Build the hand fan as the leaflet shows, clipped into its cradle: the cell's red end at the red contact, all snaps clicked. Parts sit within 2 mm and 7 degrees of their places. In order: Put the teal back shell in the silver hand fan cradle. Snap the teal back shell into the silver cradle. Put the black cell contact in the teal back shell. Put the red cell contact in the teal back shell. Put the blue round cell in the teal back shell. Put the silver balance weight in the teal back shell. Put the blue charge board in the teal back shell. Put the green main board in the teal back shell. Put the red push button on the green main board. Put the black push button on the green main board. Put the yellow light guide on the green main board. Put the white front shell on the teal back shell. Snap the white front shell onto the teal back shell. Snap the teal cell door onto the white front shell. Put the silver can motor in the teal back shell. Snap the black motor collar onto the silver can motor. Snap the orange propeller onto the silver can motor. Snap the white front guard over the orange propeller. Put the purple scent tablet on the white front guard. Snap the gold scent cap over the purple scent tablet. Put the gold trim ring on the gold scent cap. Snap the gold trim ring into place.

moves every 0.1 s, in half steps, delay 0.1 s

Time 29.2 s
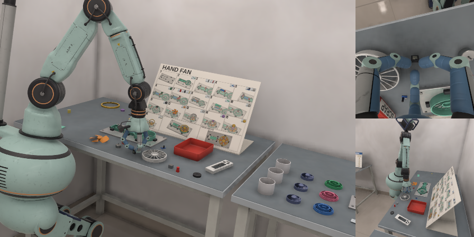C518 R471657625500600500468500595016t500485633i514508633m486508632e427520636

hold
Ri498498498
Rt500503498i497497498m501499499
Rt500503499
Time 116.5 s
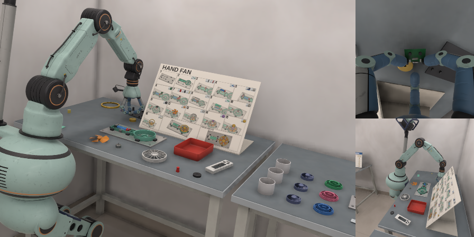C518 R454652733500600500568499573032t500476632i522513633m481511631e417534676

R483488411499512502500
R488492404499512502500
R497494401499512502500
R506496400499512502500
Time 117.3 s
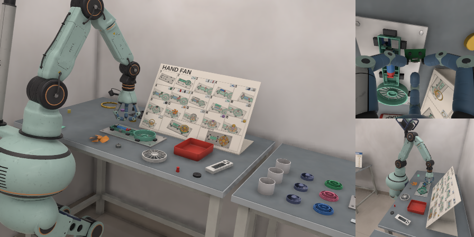C518 R454649693499600501580500561032t500476632i522513633m481511631e412519656

R546508425499512502500
R544510437498510499500
R535512457498506499500
R523514472498504499500
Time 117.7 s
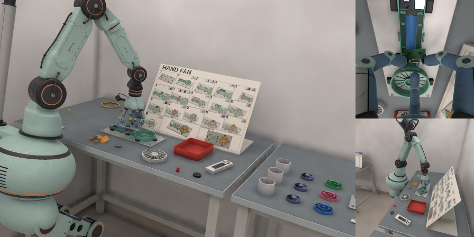C518 R463650677497600502584501554032t500476632i522513633m481511631e416519651

R513510488
hold
R500500500t500502500i497497498
hold
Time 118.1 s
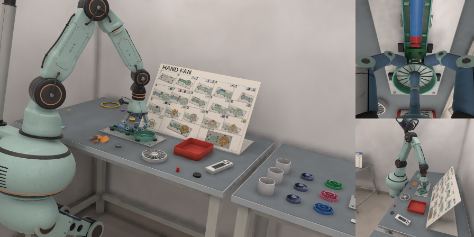C518 R466652673498600501585502552032t500476632i522513633m481511631e419520651

R500500500501502498500
R500502500511506493500
R498504499519508488500
R499504497515506488500
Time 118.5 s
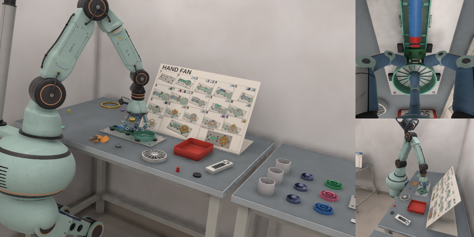C518 R466652673500600504586498551031t500476633i522513632m481511631e418520650

R501504498
R502504501
R500506500
hold
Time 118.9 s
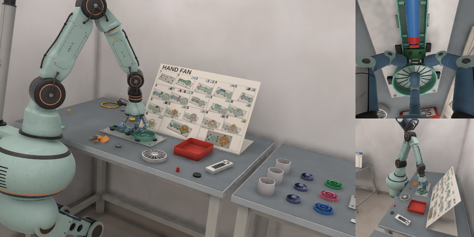C518 R466653673505599510587491548031t500476633i522513632m481511631e417519649

R500502500
R498502499
R499502497499500502500
R498502499497500503500
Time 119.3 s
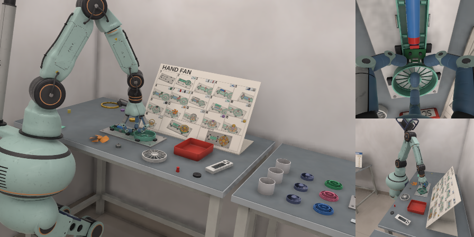C518 R466654673505599510587491548031t500476633i522513632m481511631e418519650

R500502500492500504500
R499504502490500505500
R501504503489500507500
hold
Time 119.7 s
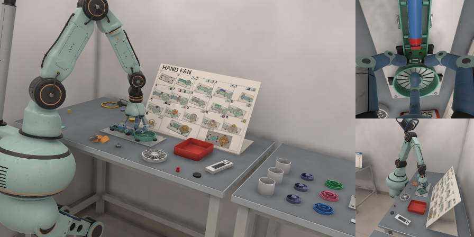C518 R466654673502600506587495548031t500476633i522513632m481511631e419520651

R504502499
hold
R500502500
hold
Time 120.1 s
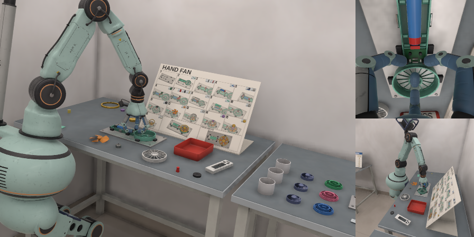C518 R466655673500600503588498548031t500476633i522513632m481511631e420521652

hold
Ri499498499
Rt500501500i500499500
Rt500499500i501501500m499501500
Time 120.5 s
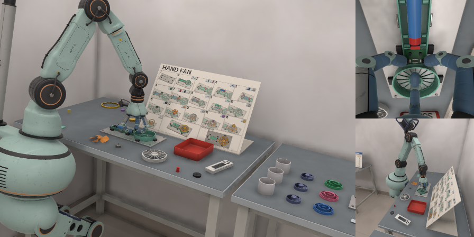C518 R466655673500600503588498548031t500477632i522513632m481511631e420521652

Rt500496500i503501500m497502500
Rt500494500i504502499m495503500
Ri503502500m496502500
Ri501501500
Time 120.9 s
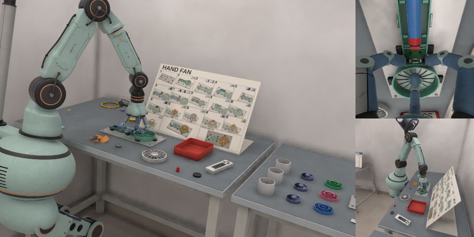C518 R466655673500600503588498548037t500474632i525514633m479513631e420521652

hold
hold
R500498500t500499501
R500494500
R500486500m499501500
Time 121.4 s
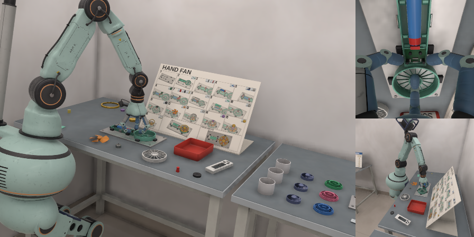C518 R466655673500600503588498548042t500471632i526515632m477514631e420521652

R500480500m498501501
R500476500
R500476500
R500484500m499500501
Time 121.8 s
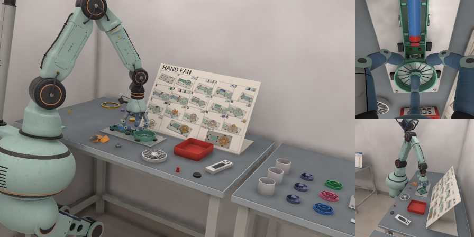C518 R466650673500600503588498548043t500470633i526515632m475515632e417519650

hold
hold
hold
R510494484
R521488465t500507500i495497500m505497500
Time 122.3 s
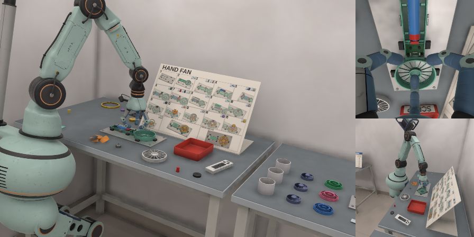C518 R466649673500600503588498548043t500470633i526515632m474515633e416518649

R532488446t500512500i490494500m510494500
R540490430i490494500
R550494416498498499500t500504497i494496496m507496496
R554496409t500500499i497498500m503498500
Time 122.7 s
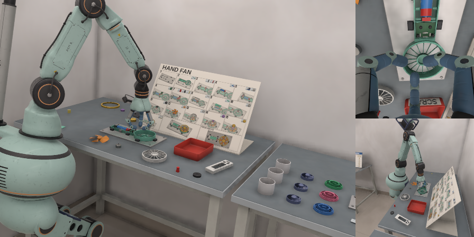C518 R473646662500600503588498548026t500480633i519511633m482511633e417518646

R553498406t500501500
R553500406i499499502
R555502407496500499500t500503498i495497497m505497497
R556502405t500511493i484491488m516491488
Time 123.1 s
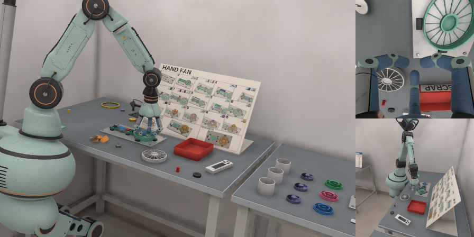C518 R484646642500600503587499549020t500482632i516509632m484509633e424519640

R555502407t500500501i500500501m500501500
R556504405m496503503
R556506405496498501500
R555506407
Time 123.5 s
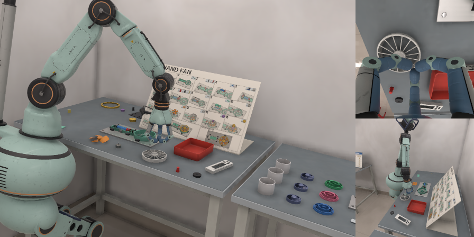C518 R495646622500600502587499549010t500485631i511506630m489506630e434523632

R552508408
R552510408
R547512417i501500500
R540512430
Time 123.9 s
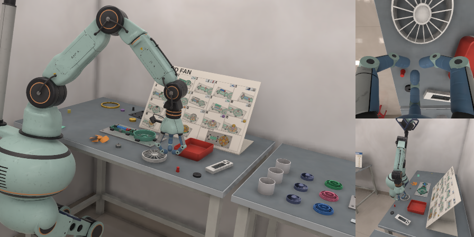C518 R507648601499600501587500550018t500482633i515509633m485509632e444530623

R532514448
R520514467
R510510484
hold
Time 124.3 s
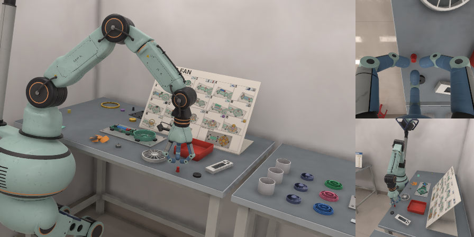C518 R514651589499600501587500550019t500482633i515508633m485509632e450536616

R500500500498500499500
hold
hold
R500510500
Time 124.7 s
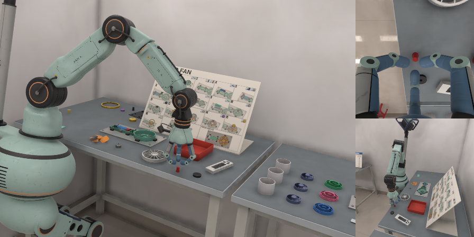C518 R514652589500600500587501550019t500482633i515508633m485509632e450536616

R500520500
R502522501
R501520503
R500516500
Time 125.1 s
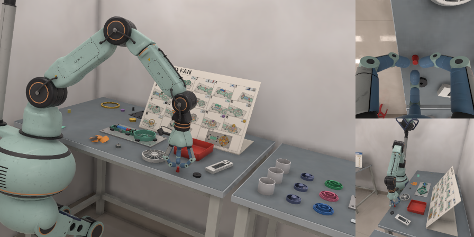C518 R514655589499600500587501550019t500482633i515508633m485509632e452538615

R500512500
R500508500
hold
hold
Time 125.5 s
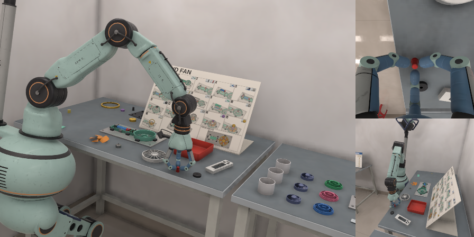C518 R514657589500600500587500550019t500482633i515508633m485509632e453539615

Rt500506500i495498500m504497501
hold
Ri495497500m504497500
Rt500500499i499499499m501499499
